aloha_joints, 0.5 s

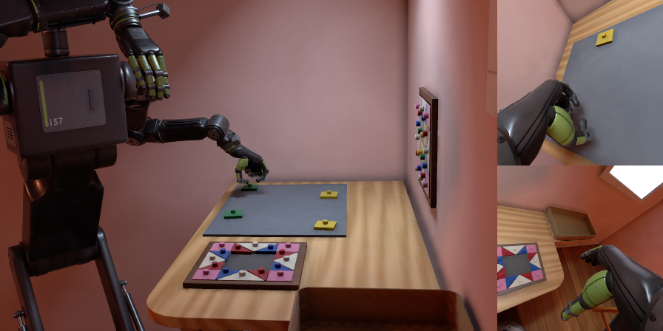R joints 117 6 -81 96 -99 98 -91, 419 76 1198, 0 0 -100, 100 0 0, 96, tips 15 -12 123, 21 106 124, 4 106 125, -13 107 122, -28 104 102. L joints -57 9 59 129 21 -70 51, 52 562 828, -1 -1 -100, -16 -99 1, 14, tips 17 -26 107, 17 -68 108, 7 -43 74, -10 -40 66, -21 -39 59. Torso joints 440. Base. Camera 1556 -438 1311, -81 54 -23, 56 83 -6
[-0.987, 0.161, 1.024, 2.259, 0.375, -1.222, 0.899, 0.15, 0.017, -0.026, 0.107, 0.017, -0.068, 0.108, 0.007, -0.043, 0.074, -0.010, -0.040, 0.066, -0.021, -0.039, 0.059, 2.051, 0.100, -1.422, 1.683, -1.721, 1.719, -1.582, 1.00, 0.015, -0.012, 0.123, 0.021, 0.106, 0.124, 0.004, 0.106, 0.125, -0.013, 0.107, 0.122, -0.028, 0.104, 0.102, 0.440, 0.000, 0.000, 0.000]

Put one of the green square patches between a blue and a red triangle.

[-0.955, 0.087, 1.164, 2.082, 0.402, -1.166, 0.852, 0.15, 0.017, -0.026, 0.107, 0.017, -0.068, 0.108, 0.007, -0.043, 0.074, -0.010, -0.040, 0.065, -0.021, -0.039, 0.059, 2.051, 0.100, -1.422, 1.683, -1.720, 1.719, -1.583, 1.00, 0.015, -0.012, 0.123, 0.021, 0.106, 0.124, 0.004, 0.106, 0.125, -0.013, 0.107, 0.122, -0.028, 0.104, 0.102, 0.439, 0.000, 0.000, 0.000]
